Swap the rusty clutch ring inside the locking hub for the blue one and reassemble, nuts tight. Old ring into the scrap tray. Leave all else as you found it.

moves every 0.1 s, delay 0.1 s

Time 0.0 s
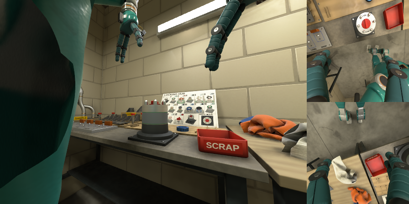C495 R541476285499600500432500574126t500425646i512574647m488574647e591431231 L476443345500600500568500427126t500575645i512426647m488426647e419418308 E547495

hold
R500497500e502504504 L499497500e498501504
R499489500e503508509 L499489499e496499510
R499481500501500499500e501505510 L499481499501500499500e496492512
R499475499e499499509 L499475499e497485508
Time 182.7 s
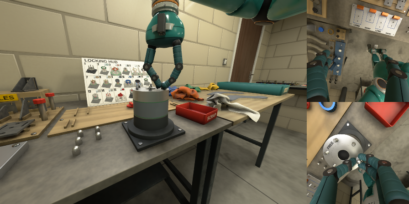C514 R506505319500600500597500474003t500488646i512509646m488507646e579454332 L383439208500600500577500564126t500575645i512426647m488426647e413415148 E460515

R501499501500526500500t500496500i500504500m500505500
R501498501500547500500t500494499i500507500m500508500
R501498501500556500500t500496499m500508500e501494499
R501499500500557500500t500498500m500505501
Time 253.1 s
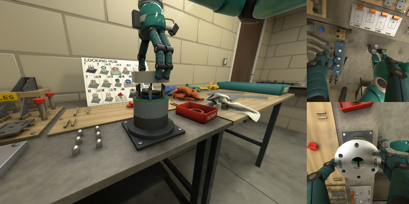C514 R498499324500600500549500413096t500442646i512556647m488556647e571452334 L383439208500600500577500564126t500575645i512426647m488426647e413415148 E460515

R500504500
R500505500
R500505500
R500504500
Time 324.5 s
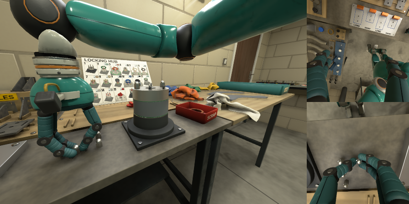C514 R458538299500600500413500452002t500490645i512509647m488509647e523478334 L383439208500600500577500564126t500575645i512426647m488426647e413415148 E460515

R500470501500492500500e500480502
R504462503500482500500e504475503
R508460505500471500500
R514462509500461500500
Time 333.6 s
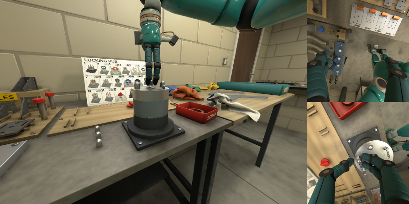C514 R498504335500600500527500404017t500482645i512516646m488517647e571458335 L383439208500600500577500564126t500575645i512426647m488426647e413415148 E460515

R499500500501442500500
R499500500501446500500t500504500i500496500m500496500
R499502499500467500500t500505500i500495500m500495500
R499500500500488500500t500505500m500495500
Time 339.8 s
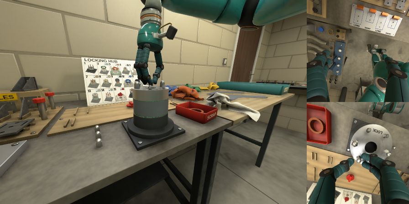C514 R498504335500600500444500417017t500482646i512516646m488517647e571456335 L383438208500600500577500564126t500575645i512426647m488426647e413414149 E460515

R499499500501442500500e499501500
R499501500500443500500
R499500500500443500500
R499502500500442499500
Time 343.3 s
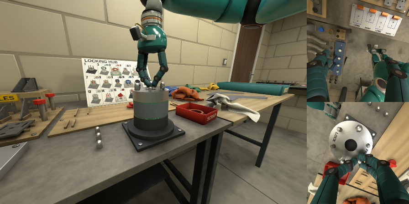C514 R499506334500600500418500557000t500491646i512507647m488509646e572455334 L383440208500600500577500564126t500575645i512426647m488426647e413415148 E460515

R498500501500557500500e500493499
R498500501501557500500
R498500502501558500500
R498500502500558501500
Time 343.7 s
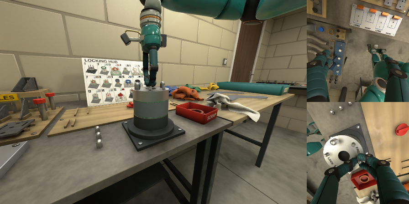C514 R498505334501600500491500600000t500491646i512507647m488510646e572453334 L383439208500600500577500564126t500575645i512426647m488426647e413415148 E460515

R498500502500558501500
R499500502500558500500
R499500502500554500500
R500500502500534500500
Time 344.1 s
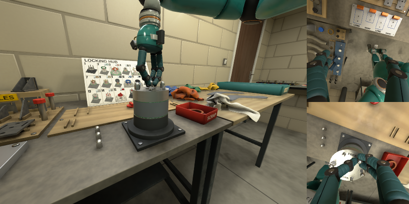C514 R497505334500600499570501571000t500491646i512507647m488510646e571453334 L383439208500600500577500564126t500575645i512426647m488426647e413415148 E460515

hold
hold
hold
R500499501501501500500t500506497i500497498m500497499
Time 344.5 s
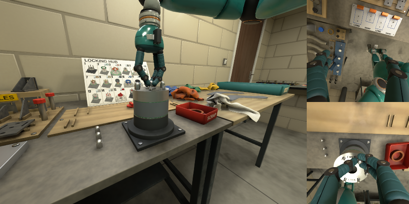C514 R497505334500600499583501556000t500491646i512507647m488510646e571453334 L383439208500600500577500564126t500575645i512426647m488426647e413415148 E460515

Rt500499500i500499500m500499500
R501499501t500498500i500501500m500501500
R501499501500495500500t500497500i500503500m500503500
R501499501500475500500t500497500i500504500m500504500e501496499
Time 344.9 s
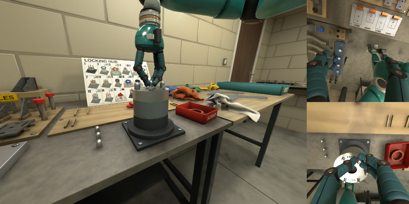C514 R497505334500600500583500556004t500488646i512508647m488511647e571452334 L383439208500600500577500564126t500575645i512426647m488426647e413415148 E460515

R501498500500454499500t500493500i500510500m500509500
R501498499500444499500t500492499m500510500
R501500499500442500500t500494499i500506500m500505500
R501501500500442500500t500498499m500500499
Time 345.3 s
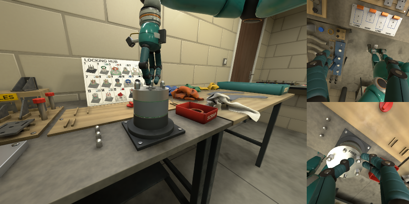C514 R498504334500600500529500596019t500481646i512517647m488519647e571452334 L383439208500600500577500564126t500575645i512426647m488426647e413415148 E460515

R501500500500443500500m500498500
R500499500500443500500t500501500m500498500
R501500501500442499500e499499500
R501500501500442499500
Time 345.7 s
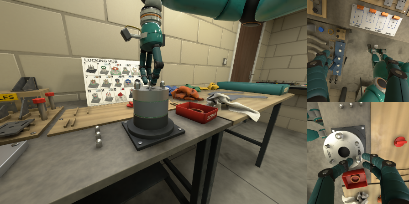C514 R498504334500600500445500584020t500481645i512518647m488518647e572454334 L383439208500600500577500564126t500575645i512426647m488426647e413415148 E460515

R501500501500443500500
R501501501500443500500
R500500501500442500500
R499500501500442500500
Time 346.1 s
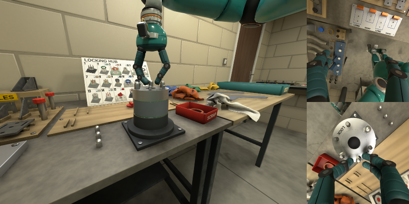C514 R498504335500600500401500512020t500481645i512518647m488518647e572455334 L383439208500600500577500564126t500575645i512426647m488426647e413415148 E460515

R500500501500443500500e499500500
R500500501500443499500
R499500501500443500500
R499500500500442500500
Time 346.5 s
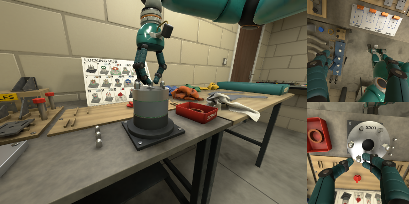C514 R498504335500600500427500432020t500481645i512518647m488518647e572456335 L383439208500600500577500564126t500575645i512426647m488426647e413415148 E460515

R499500500500442500500
R498501499500443500500
R497501498500443500500e497501501
R498501497501443500500
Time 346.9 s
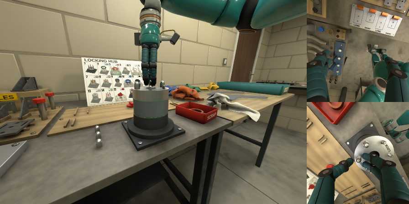C514 R497504335500600500505500400020t500481645i512518647m488518647e571458335 L383439208500600500577500564126t500575645i512426647m488426647e413415148 E460515

R499501497501446500500t500504500i500495500m500496500
R499501498500466500500t500505500m500495500
Ri500495500m500495500
Rt500505500i500494500m500495500
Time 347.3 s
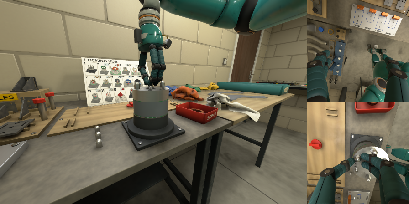C514 R497505334500600500562500422013t500484645i512514647m488515647e570459335 L383439208500600500577500564126t500575645i512426647m488426647e413415148 E460515

Rt500505500i500494500m500495500
Ri500499499m500495500
Rt500499500i500500499m500495500
Rm500495500
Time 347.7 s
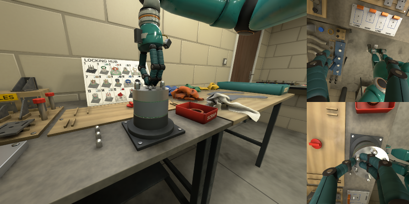C514 R497504334500600500562500422006t500488646i512513647m488509647e570459335 L383439208500600500577500564126t500575645i512426647m488426647e413415148 E460515

Rt500502499i500497499m500499499
Rt500510496i500491497m500495497
Rt500517493i500487495m500491495
Rt500513495i500489496m500494497
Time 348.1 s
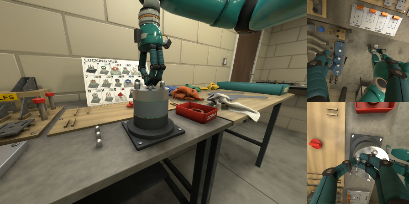C514 R497505334500600500562500422003t500489645i512512647m488505645e570459335 L383439208500600500577500564126t500575645i512426647m488426647e413415148 E460515

R501500500500504500500
R500500500500523500500t500512495i500487495m500498499
R500500501500545500500t500513494i500486495m500497499
R500500502500555500500t500515492i500485493m500495498e499494499
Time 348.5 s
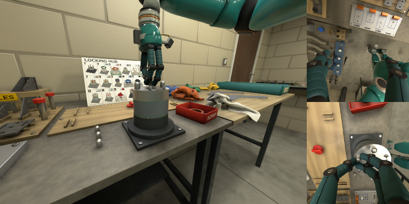C514 R496505334500600500542500409000t500490645i512512647m488501643e570459335 L383439208500600500577500564126t500575645i512426647m488426647e413415148 E460515

R500500502500557500500t500517491i500483493m500494497
R500500501500558500500t500519490i500482492m500494497
R500500501499557500500
R500500501499557500500i500481492m500494497
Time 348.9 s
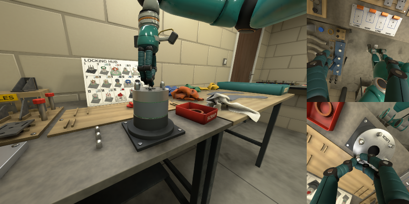C514 R497505335500600500458501409000t500490645i512512647m488498642e570458335 L383439208500600500577500564126t500575645i512426647m488426647e413415148 E460515

R500500501500557500500
R501499500501557501500e504493498
R501499500501557501500
R500500500500557501500
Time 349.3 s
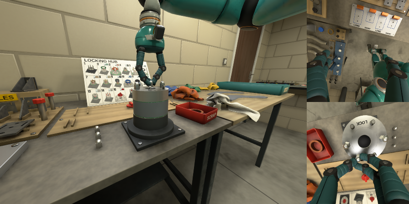C514 R498505336500600500404500473000t500490645i512512647m488498642e571456335 L383439208500600500577500564126t500575645i512426647m488426647e413415148 E460515

R500500500500557500500
R500500500500557500500
R500499500500557501500e503494498
R500499500500557501500
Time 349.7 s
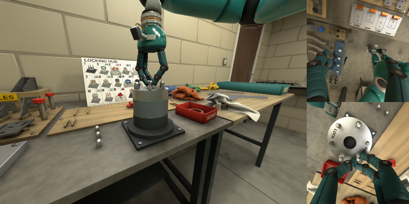C514 R499505336501600500416501555000t500490645i512511647m488497642e572455334 L383439208500600500577500564126t500575645i512426647m488426647e413415148 E460515

R499500500500556501500
R499500500501548500500
R499499500501539500500
R499499501500534500500
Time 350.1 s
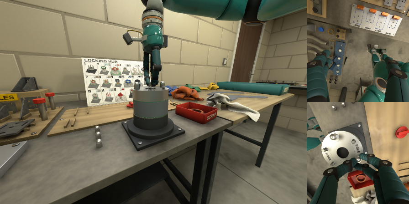C514 R499505335501600500478500598000t500490645i512511647m488497642e573454334 L383439208500600500577500564126t500575645i512426647m488426647e413415149 E460515

R499500501500533501500
R499500501501534501500
R499499501501534500500e501494499
R499499501500534500500
